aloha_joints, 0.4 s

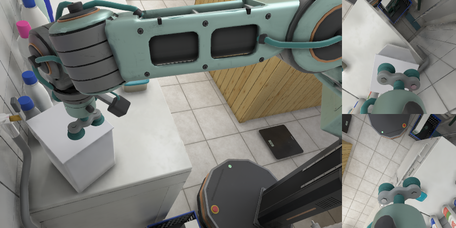R joints 142 1 60 99 53 -47 10, 459 5 361, 0 0 -100, 0 100 0, 40. L joints 123 16 -33 53 -48 -63 -1, 643 487 302, -1 -1 -100, 25 97 -1, 40. Torso joints 768. Camera 427 666 698, 16 -60 -78, -88 -44 15
[2.144, 0.272, -0.574, 0.921, -0.839, -1.105, -0.011, 1.00, 2.473, 0.024, 1.045, 1.731, 0.917, -0.815, 0.169, 1.00, 0.768]

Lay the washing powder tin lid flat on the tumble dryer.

[2.038, 0.353, -0.445, 0.721, -0.783, -1.203, -0.038, 1.00, 2.473, 0.025, 1.044, 1.731, 0.917, -0.816, 0.168, 1.00, 0.768]
